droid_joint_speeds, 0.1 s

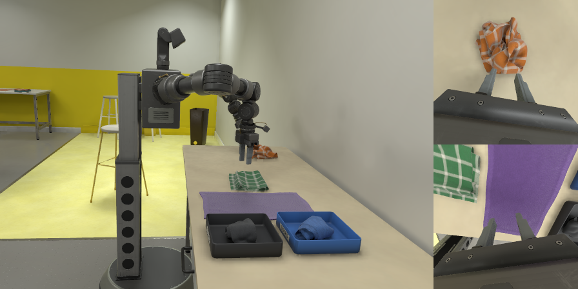R joints 117 65 -123 125 -77 5 -52, 399 -422 1003, 0 1 -100, 34 -94 -1, 43. L joints 99 55 -121 99 -37 -3 -71, 598 357 942, 41 -27 -87, -41 -91 9, 40. Torso joints 781. Base. Camera 56 -1819 1385, 15 96 -22, 99 -14 5

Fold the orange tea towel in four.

[0.04, 0.00, 0.01, 0.00, -0.03, 0.04, 0.00, 0.61, 0.08, 0.02, -0.24, -0.13, 0.21, 0.29, -0.67, 0.64, -0.017, 0.000, 0.000, 0.00]
